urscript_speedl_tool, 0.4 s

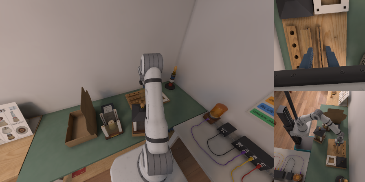R 84 612 720, 16 98 7, 38 0 -92, 30. Base. Camera 799, 0 67 74, 100 0 0

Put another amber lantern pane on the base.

speedl(in_tool([-0.002, 0.001, 0.097, 0.00, 0.00, -0.02]), a=5)
rq_move(185)
set_base([0.000, 0.000, 0.000])
